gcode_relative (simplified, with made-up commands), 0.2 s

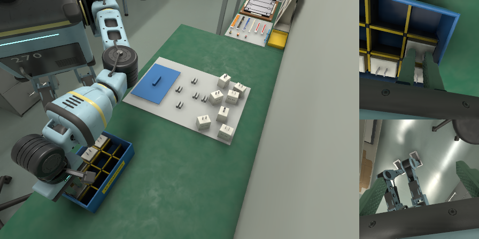R 279 -299 258, 0 0 -100, -26 -97 0, 110. L 616 -5 67, -1 0 -100, 63 -77 -1, 13. Base. Camera 908 152 682, -51 29 -81, 43 90 5

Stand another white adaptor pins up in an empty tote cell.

T2 G91 G1 X0.0 Y0.0 Z0.0 A0.0 B0.0 C0.0 S0.2
